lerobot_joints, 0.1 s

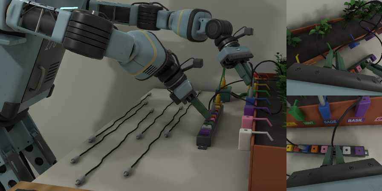R joints 104 34 -103 101 34 -59 81, 609 -136 69, 67 8 -74, 12 -99 0, 11. L joints 107 7 -92 45 94 -42 -10, 744 -2 146, 48 -47 -74, -70 -71 0, 11. Torso joints 435. Base. Camera 606 -1312 386, -15 96 -22, 99 15 0
{"right_j1.pos": 103.9, "right_j2.pos": 34.4, "right_j3.pos": -103.2, "right_j4.pos": 101.1, "right_j5.pos": 34.4, "right_j6.pos": -59.5, "right_j7.pos": 81.0, "right_grip.pos": 10, "left_j1.pos": 107.3, "left_j2.pos": 6.7, "left_j3.pos": -92.0, "left_j4.pos": 44.6, "left_j5.pos": 94.2, "left_j6.pos": -41.7, "left_j7.pos": -9.9, "left_grip.pos": 10, "t1.pos": 435.2, "forward.pos": 0.0, "left.pos": 0.0, "turn_left.pos": 0.0}

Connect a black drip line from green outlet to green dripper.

{"right_j1.pos": 103.7, "right_j2.pos": 34.2, "right_j3.pos": -103.3, "right_j4.pos": 100.3, "right_j5.pos": 34.9, "right_j6.pos": -59.0, "right_j7.pos": 80.6, "right_grip.pos": 0, "left_j1.pos": 106.8, "left_j2.pos": 5.6, "left_j3.pos": -91.5, "left_j4.pos": 42.3, "left_j5.pos": 95.0, "left_j6.pos": -42.4, "left_j7.pos": -11.7, "left_grip.pos": 0, "t1.pos": 434.5, "forward.pos": 0.3, "left.pos": -0.1, "turn_left.pos": 0.0}
